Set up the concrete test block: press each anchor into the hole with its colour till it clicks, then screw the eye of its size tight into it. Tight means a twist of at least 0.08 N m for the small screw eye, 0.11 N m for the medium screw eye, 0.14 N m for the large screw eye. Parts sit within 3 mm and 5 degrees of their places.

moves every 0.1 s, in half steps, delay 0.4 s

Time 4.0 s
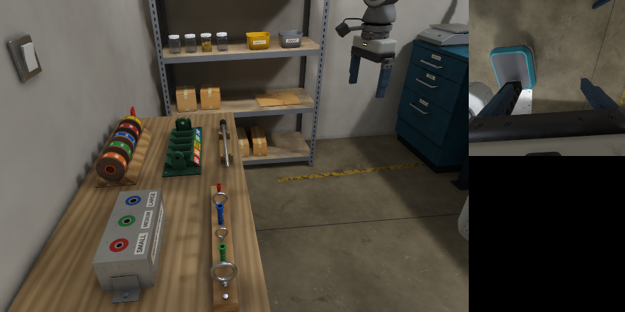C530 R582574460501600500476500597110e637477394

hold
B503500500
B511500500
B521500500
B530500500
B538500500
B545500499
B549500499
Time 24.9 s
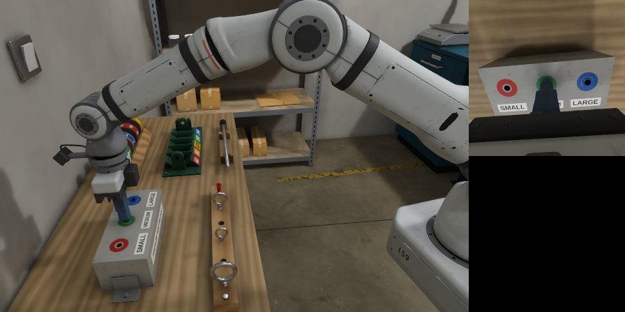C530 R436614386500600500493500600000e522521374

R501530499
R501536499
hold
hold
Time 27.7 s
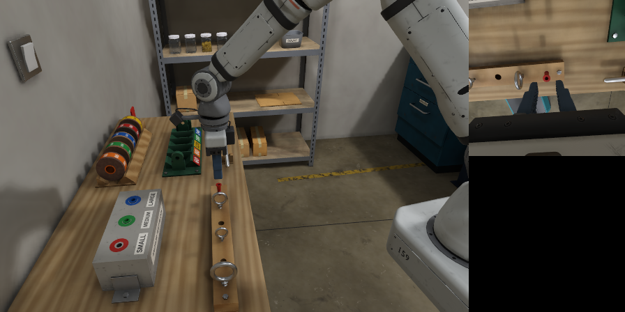C530 R484613424500600500493500600029e549497391

R500534500
R500520500
hold
R500502500
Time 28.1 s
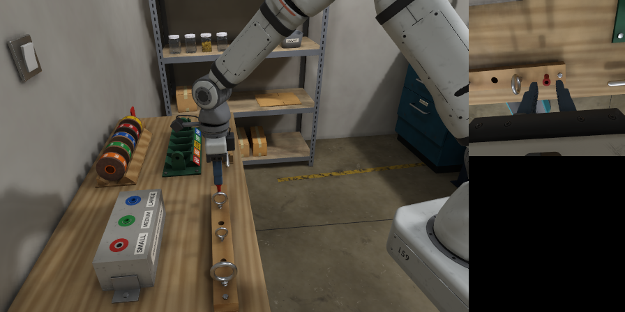C530 R484619424500600500493500600029e548498392

R500500500500500500471
hold
hold
hold
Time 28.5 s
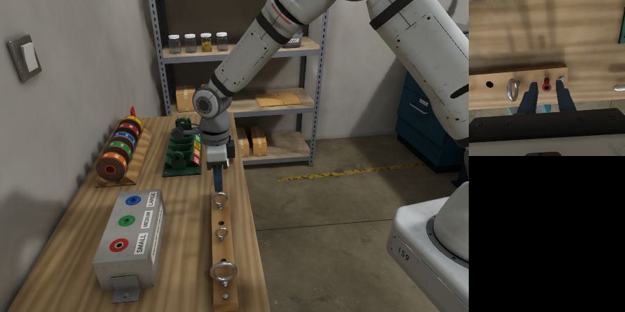C530 R484622424500600500493500600029e545501393

hold
hold
hold
hold
R500488500
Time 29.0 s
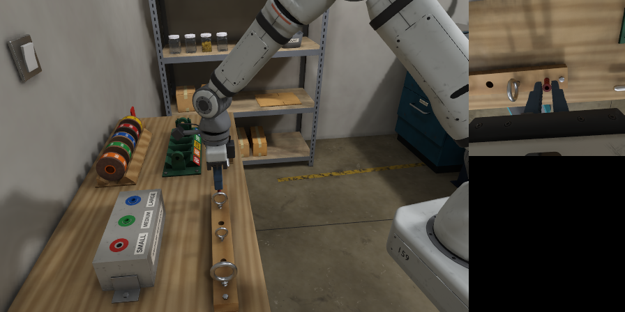C530 R484622424500600500493500600014e545501393

R500472500
R500448500
R498430496
R488416486
R475416468
R458438446
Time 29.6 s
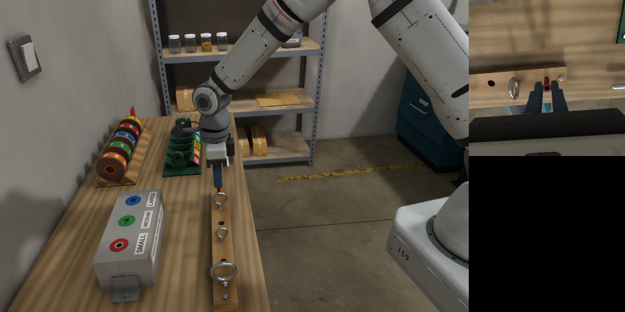C530 R483620424500600500493500600014e546500393

R443466429
R435488421
R433498419
R433500419
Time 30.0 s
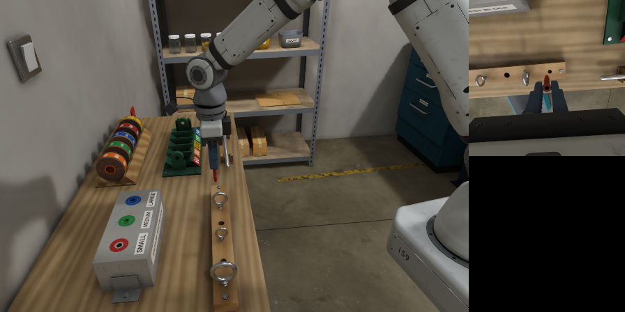C530 R481603421500600500493500600014e552494388

R433500419
R435500418
R435500418
R435500418
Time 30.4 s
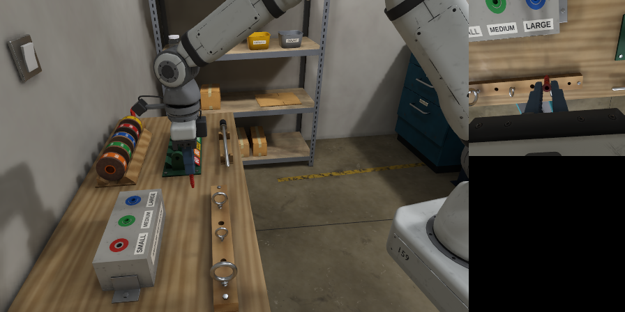C530 R468599405501600500493500600014e546496381

R435500421
R439500425
R446502432
R459508450
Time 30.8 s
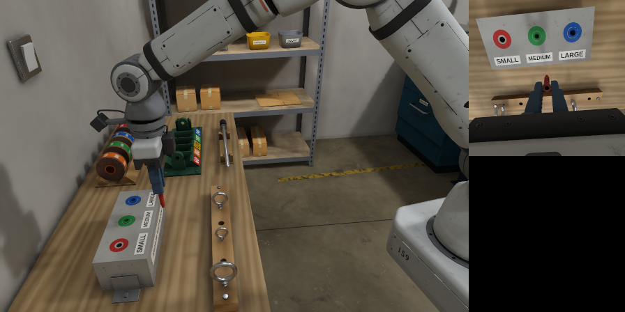C530 R454599388501600500493500600014e538502374

R475512471
R490510487
hold
hold
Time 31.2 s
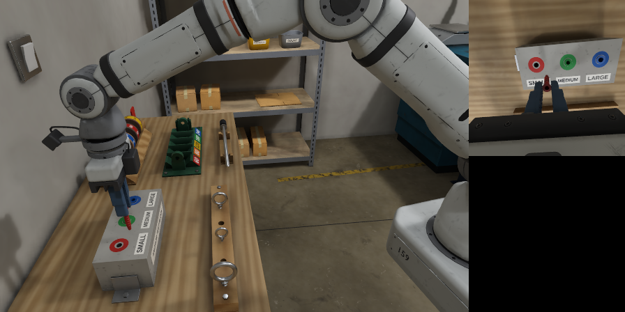C530 R441599372501600500493500600014e529511367

hold
hold
R500506500
R501516501
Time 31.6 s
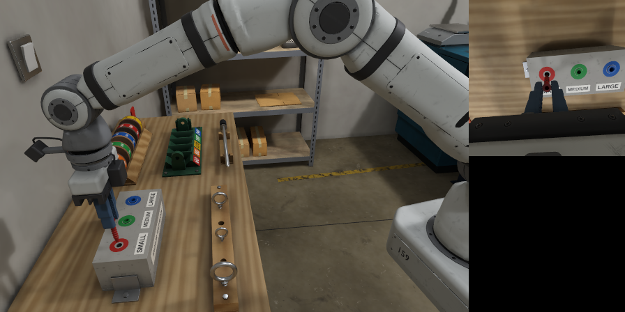C530 R437601368500600500493500600014e526514365

R501522501
R500522500
R500528500
R500536500
R500540500
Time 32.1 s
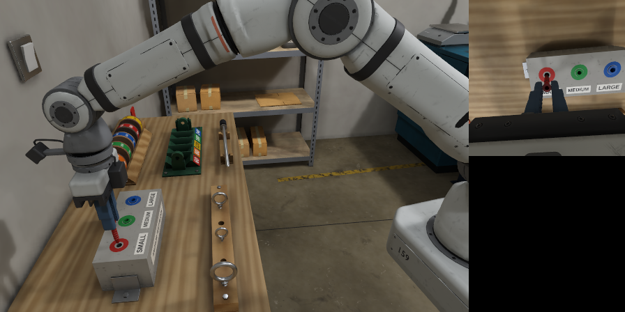C530 R437603368500600500493500600014e526515365

R500540500
R500530500
R500516500500500500510
R500504500500500500506
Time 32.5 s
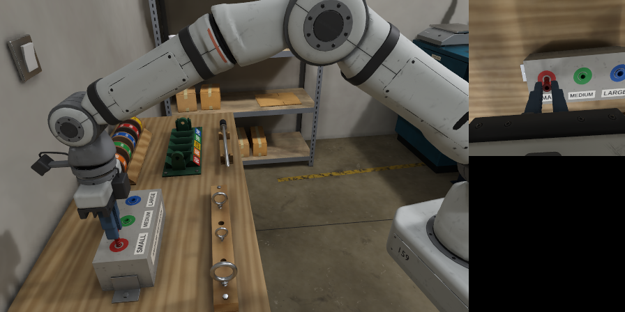C530 R437608368500600500493500600014e524517365

hold
hold
hold
R501494501
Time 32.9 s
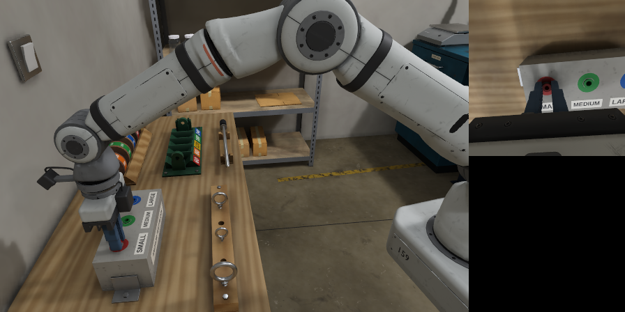C530 R437615368500600500493500600014e523519365

R501490501
R500490500
R500492500
hold
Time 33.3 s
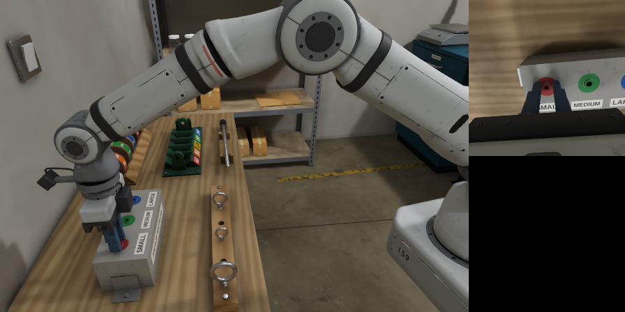C530 R437615368500600500493500600020e523519365

hold
R500498500500500500480
hold
hold
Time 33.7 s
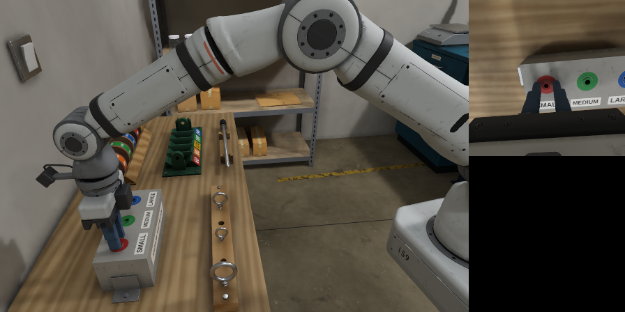C530 R437614368500600500493500600020e523519365

hold
hold
hold
hold
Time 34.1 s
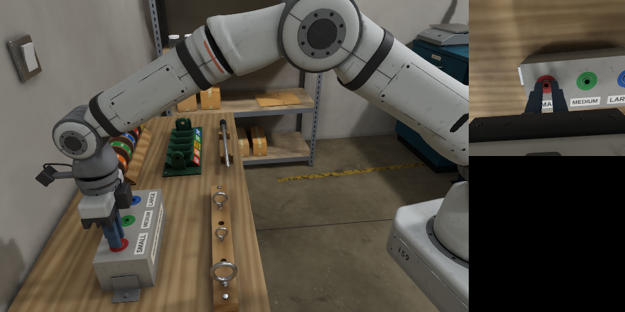C530 R437613368500600500493500600009e523519365

R500504500
R500510500
R501514499
R501516499
R503520500
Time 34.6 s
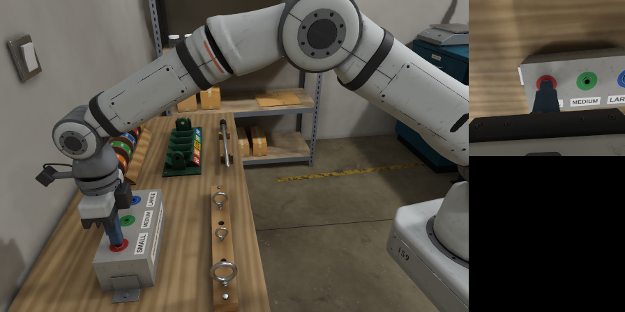C530 R437613368500600500493500600000e523519365

R501526501
R501532501
R500536500
R501536499
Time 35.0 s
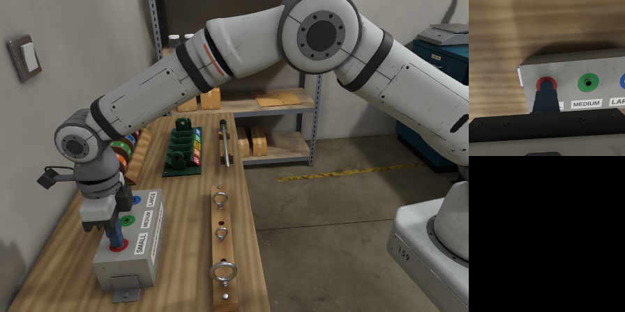C530 R437615368500600500493500600000e523519365

R501536499
hold
hold
R501520499
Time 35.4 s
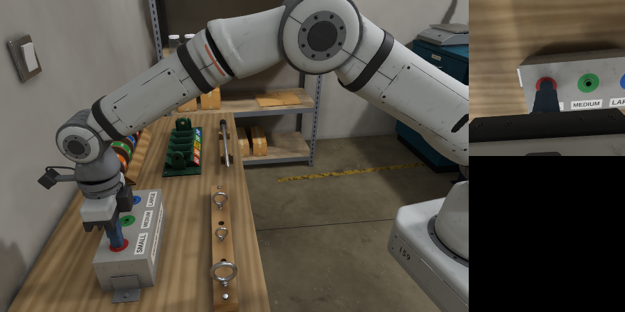C530 R437615368499600500493500600000e522520365

R504502498
R520476494
R541450489500500500524
R570450481
R594478477
R605496471
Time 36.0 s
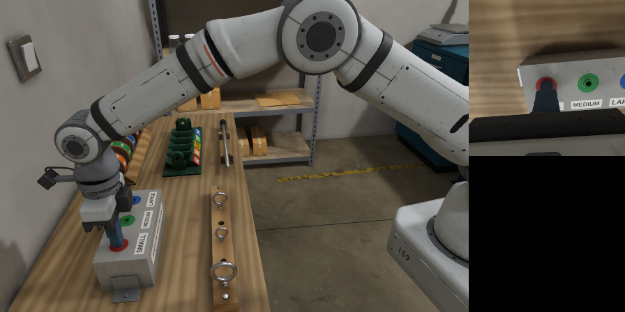C530 R437615368500600500493500600000e523519365

R608498471
R607498472
R606498474
R601498472
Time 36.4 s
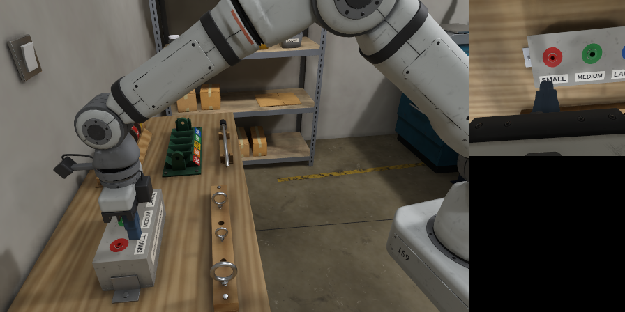C530 R448608365500600500493500600000e534506364

R593500475
R566508483
R539516491
R515512495
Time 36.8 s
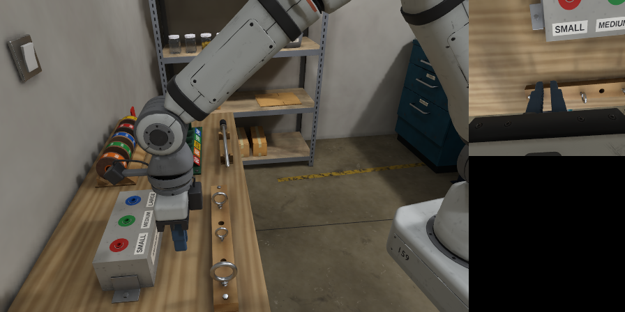C530 R473607358500600500493500600015e548493361

R504504498
hold
hold
R500510500
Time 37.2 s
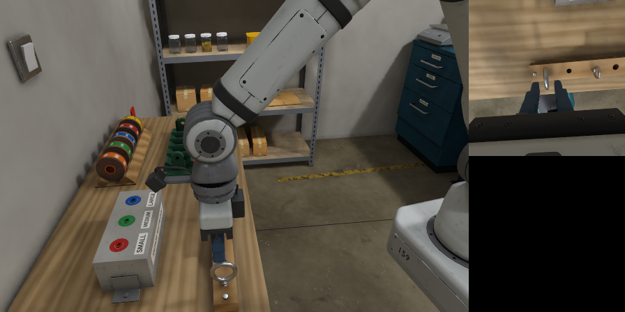C530 R488609354500600500493500600024e557487359

R500522500
R501532501
R501536501
R501530501
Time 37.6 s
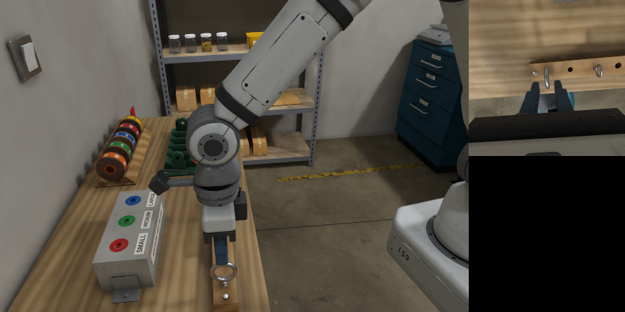C530 R488609354500600500493500600024e557487359

R500520500
hold
hold
R500500500500500500476
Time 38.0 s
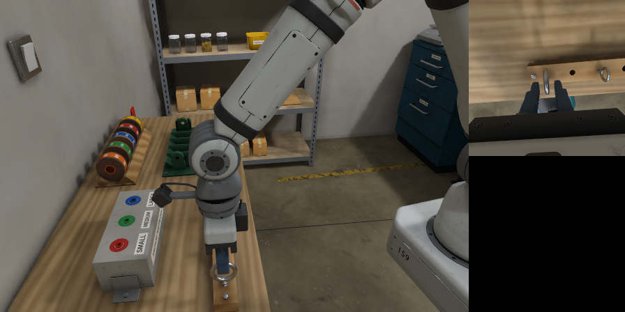C530 R489616354500600500493500600024e553489359

hold
hold
hold
hold
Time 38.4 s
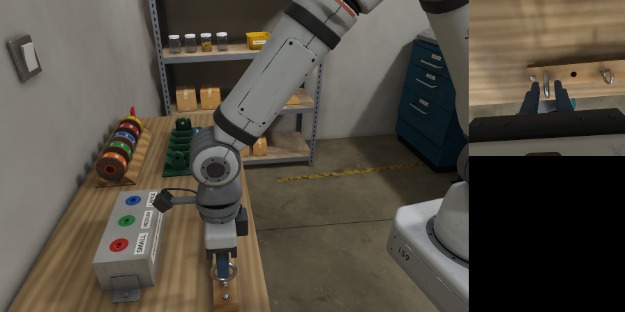C530 R489618354500600500493500600024e552491359

hold
hold
hold
R500486500
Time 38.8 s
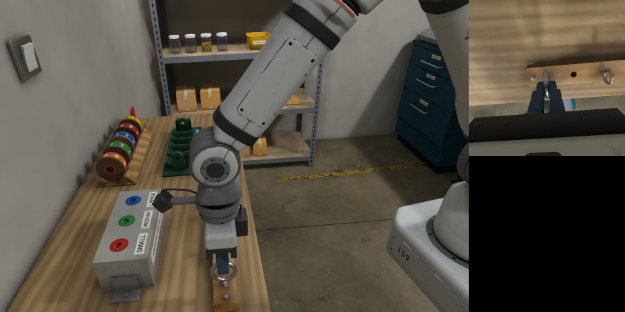C530 R489618354500600500493500600007e552491359

R500470500
R500448500
R499430501
R488416513
R472414526
R450436546
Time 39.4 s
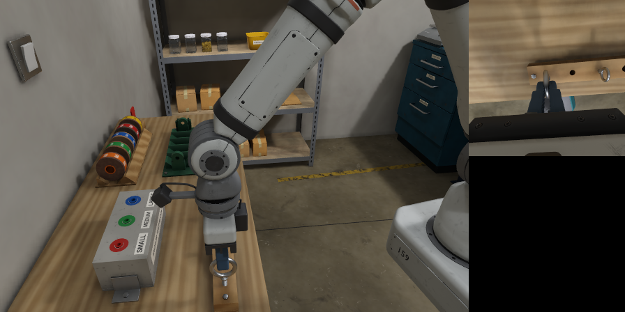C530 R489614354500600500493500600007e553489359

R432466559
R424488568
R422496570
R422498570
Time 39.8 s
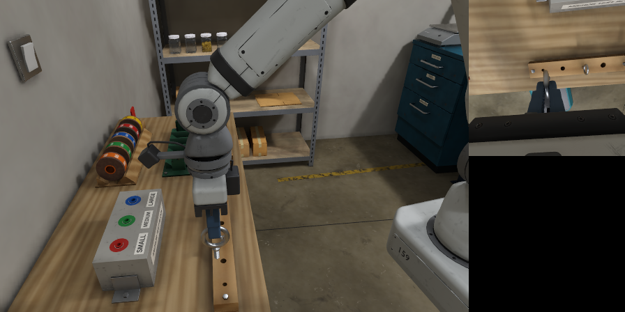C530 R485597358500600500493500600007e561485361

R422500570
R421502571
R422500570
R422498570
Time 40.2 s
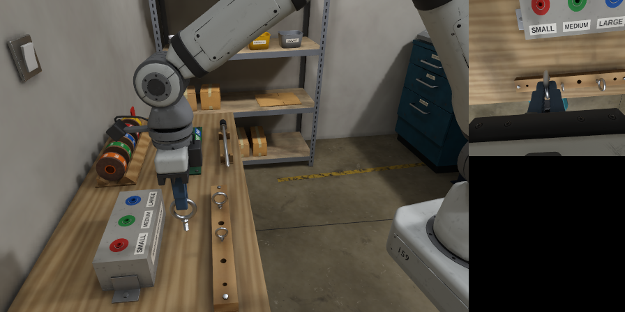C530 R471594371501600500493500600007e552490366

R422500570
R426502565
R435502559
R453506543
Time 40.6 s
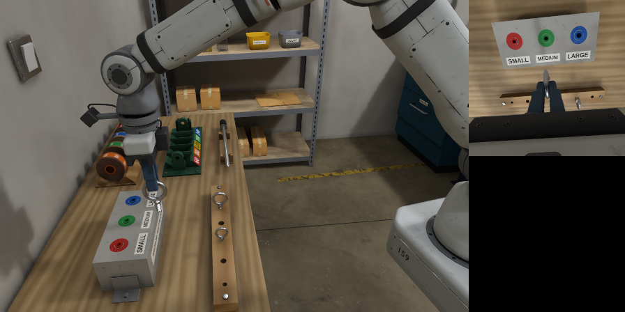C530 R452594387501600500493500600007e539500373

R472512526
R487508510
hold
hold
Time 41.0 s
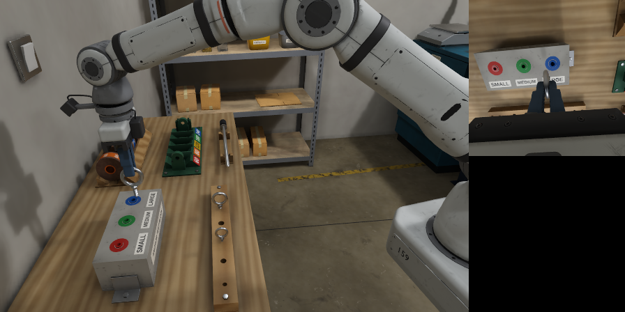C530 R438595401501600500493500600007e527515380

hold
hold
R500508500
R499514499
R497518500
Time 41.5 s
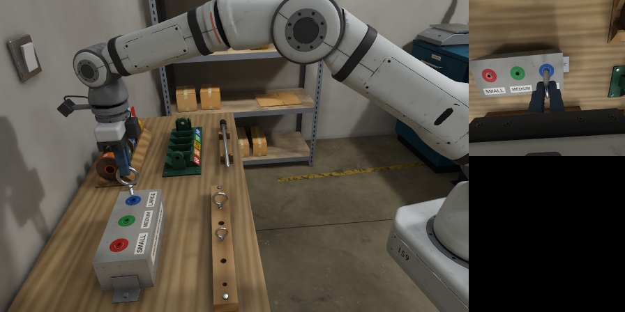C530 R435596403500600500493500600007e524520382

R500518500
R501520501
R501518501
R500516500
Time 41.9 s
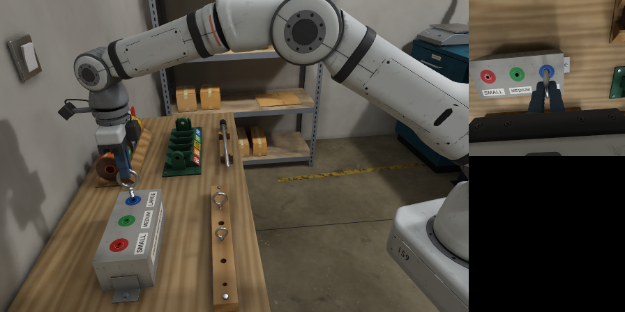C530 R435598403500600500493500600007e524521382

R501512499
R501506499
hold
hold
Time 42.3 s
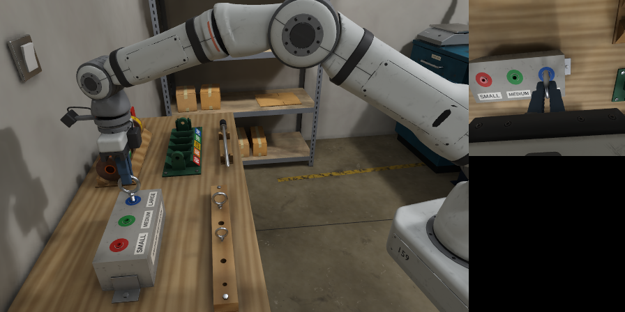C530 R435603403500600500493500600007e523522382

R500506500499544501500
R500506500499590501500
R500506500499610499500
R500504500499612499500
R500504500499612499500
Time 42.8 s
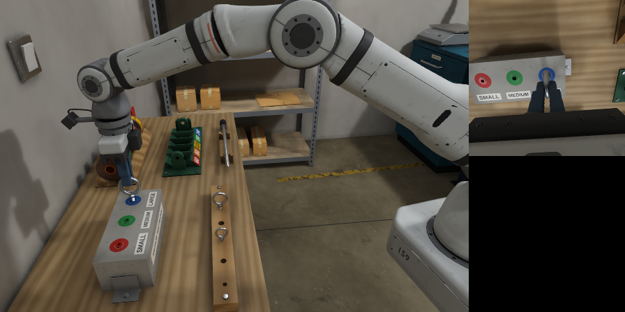C530 R435603403500600500493500600007e523522382

R500504500500612500500
R500504500500612500500
R500504500499610501500
R500504500497610500500
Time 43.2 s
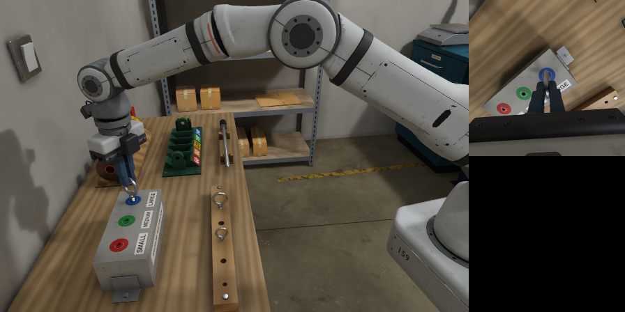C530 R435603403500600500560500580007e523522382

R500504500499612499500
R500504500499612499500
R500504500500612500500
R500504500500612500500
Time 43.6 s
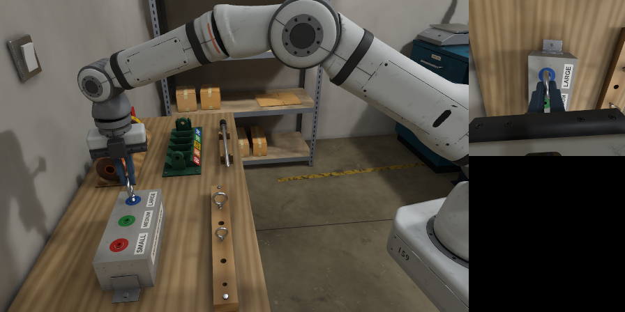C530 R435603403500600501599500513007e523522382

R500502500500612500500
R500502500499612501500
R500502500499604501500
R500502500500566500500
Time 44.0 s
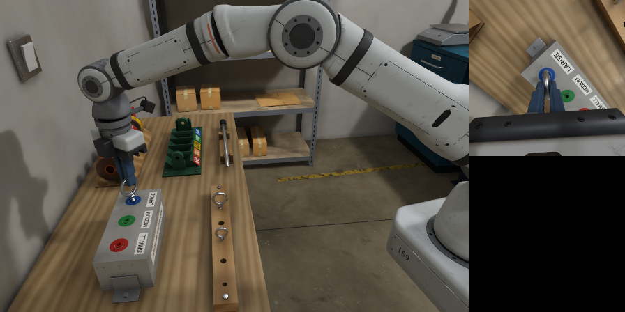C530 R435603403500600500578500437007e523522382

R499502501500526500500
hold
hold
R500502500500496500540
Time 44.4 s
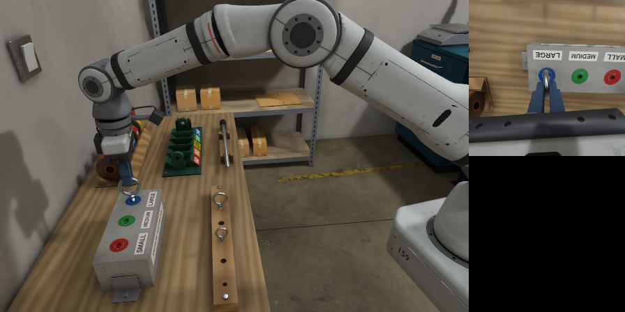C530 R435603403500600500510500401007e523522382

R500502500500492500540
R500502500500486500540
R500500500500478500536
R500498500500452500500
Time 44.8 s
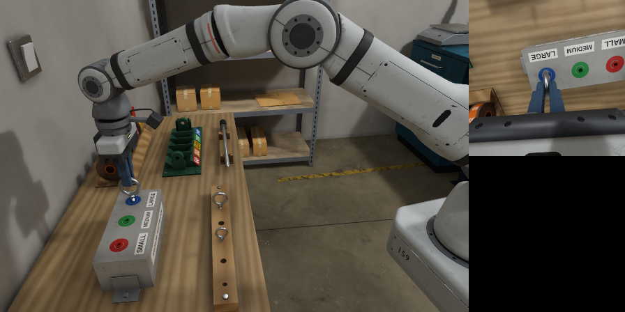C530 R435604403500600500498500400007e523522382

R500500500500426500500
R500500500500404500500
R500500500501392501500
R500498500501386501500
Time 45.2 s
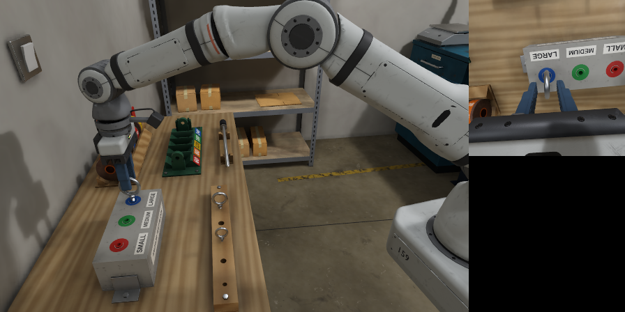C530 R435604403500600500508500400036e523522382

R500498500500386500500
R500498500500386500500
R500500500500386500500
R501500501500384500500
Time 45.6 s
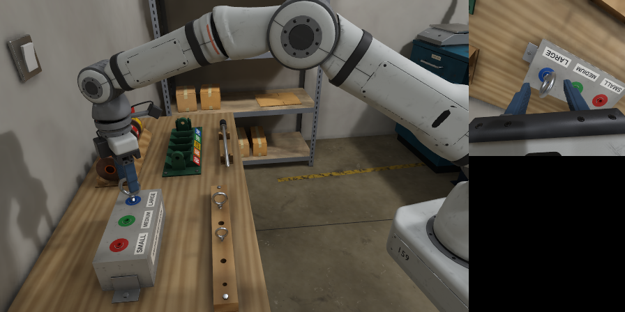C530 R435604403500600500567500426054e523522382

R500500500500384500500
R500500500500386500500
R501498499500386500500
R503498500500386500500
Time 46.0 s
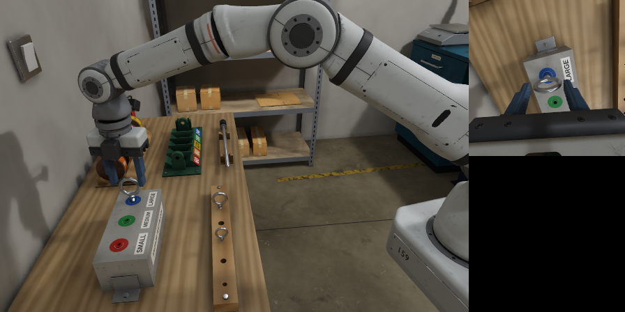C530 R435604403500600500600500500054e523522382

R501498501501386501500
R500500500501386501500
R500500500500384500500
R500500500501384499500
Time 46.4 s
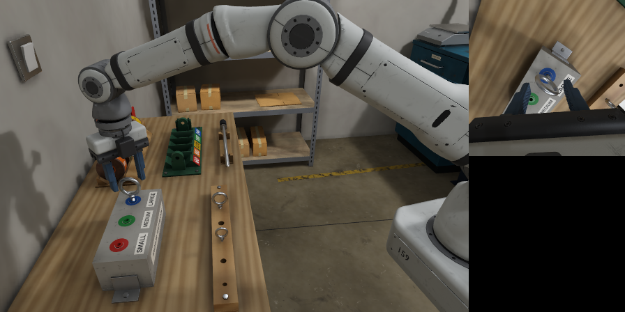C530 R435604403500600500567500574054e523522382

R500500500501386501500
R500498500501386501500
R500498500500386500500
R500500500500386500500
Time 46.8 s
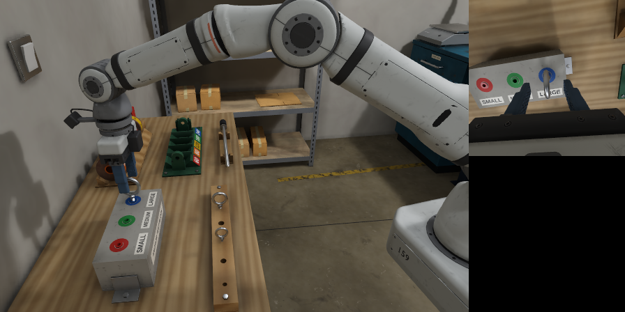C530 R435604403500600500490500599054e523522382

R500500500500384500500
R501498501501384501500
R501500501501386501500
R500500500500386500500
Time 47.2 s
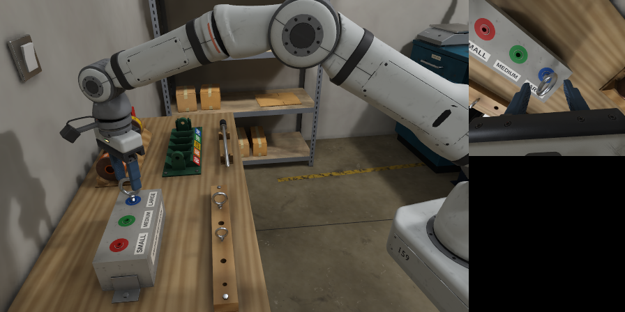C530 R435604403500600500419500559054e523522382

R500498500500386500484
R500500500501386501500
R501500499501392501500
R501498499500432500500
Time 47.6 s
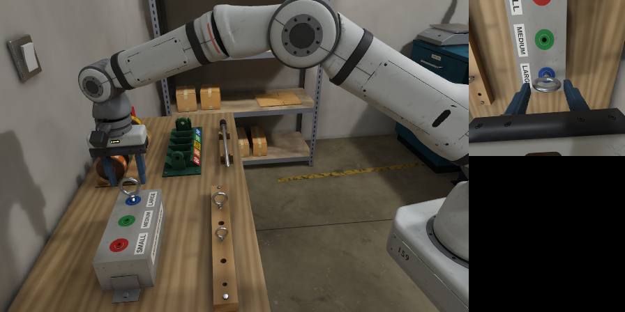C530 R435604403500600500402500480054e523522382

R500498500500474500500
hold
R500500500500500500462
hold
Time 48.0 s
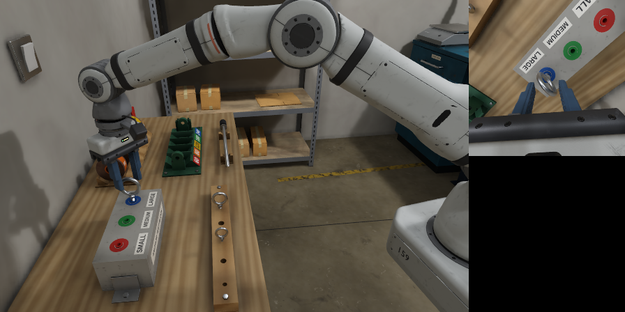C530 R435604403500600500448500415038e523522382

hold
hold
hold
hold
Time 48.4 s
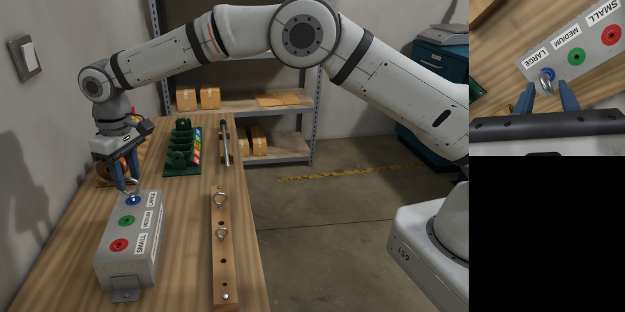C530 R435603403500600500458500409037e523522382

hold
hold
R500500500500508500500
R500500500500546500500
